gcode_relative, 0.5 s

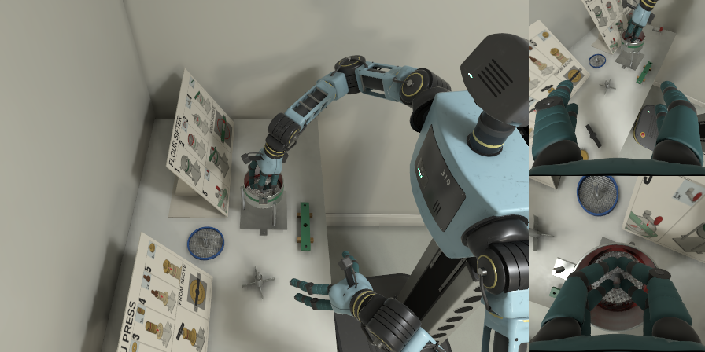R 487 -243 151, 33 8 -94, 26 -97 1, 0, tips 19 -5 131, 19 8 130, -19 12 132, -19 -12 132. L 384 149 331, 33 -72 -61, -92 -39 -3, 112, tips 19 66 131, 19 -66 131, -19 -66 131, -19 66 131. Base. Camera 551 532 1203, -6 -61 -79, -99 11 -1

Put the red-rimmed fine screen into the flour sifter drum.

T1 G91 G1 X-0.8 Y0.7 Z-2.4 A0.1 B-0.6 C0.2 S0.0
T1 M100 (thumb) 0.0 -1.7 -0.1
T1 M100 (index) 0.0 1.4 0.8
T1 M100 (middle) 0.0 0.9 0.4
T1 M100 (ring) 0.0 -1.6 1.1
